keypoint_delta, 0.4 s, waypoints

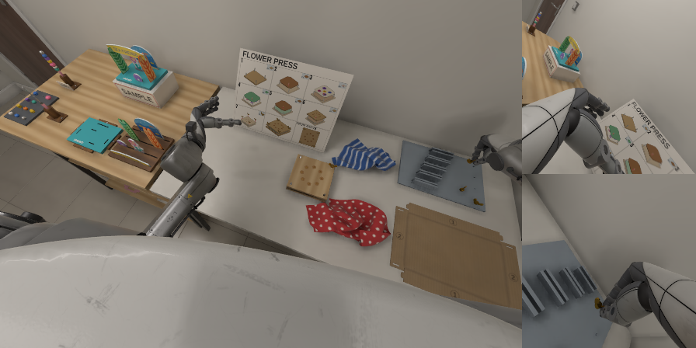R 754 629 394, 26 96 -4, 15 0 99, 0, tips 17 43 135, 18 58 136, 7 47 72, -11 44 64. L -111 485 484, 76 23 61, 64 -10 -76, 104, tips 9 10 133, 25 -112 135, 6 -113 135, -11 -113 131. Base. Camera 735, 0 88 47, 100 0 0

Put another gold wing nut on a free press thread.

R363448512503501511495501512t500505499i501494498m500500500r500500500 L500500500500500501500500501 B500500500
